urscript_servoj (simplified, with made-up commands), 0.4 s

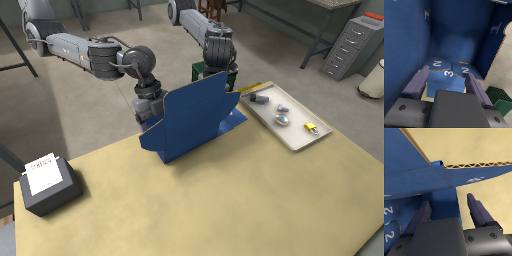R joints 31 5 -27 77 -35 -76 58, 633 -80 98, 44 2 -90, 5 -100 0, 78. L joints 34 -9 -4 64 -30 -99 -50, 601 106 84, 1 -1 -100, -100 -3 -1, 77. Torso joints 488. Base. Camera 974 -210 555, -54 36 -76, 52 86 4
right: servoj([0.5406, 0.0890, -0.4632, 1.3447, -0.6137, -1.3332, 1.0175])
right: rq_move(44)
left: servoj([0.5975, -0.1509, -0.0643, 1.1140, -0.5317, -1.7322, -0.8736])
left: rq_move(45)
set_torso([0.488])
set_base([0.000, 0.000, 0.0000])

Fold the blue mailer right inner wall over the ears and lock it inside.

right: servoj([0.5461, 0.1726, -0.6250, 1.3310, -0.4733, -1.1889, 1.0387])
right: rq_move(79)
left: servoj([0.5899, -0.1472, -0.0691, 1.0873, -0.5279, -1.7228, -0.8723])
left: rq_move(43)
set_torso([0.487])
set_base([0.000, 0.000, -0.0001])
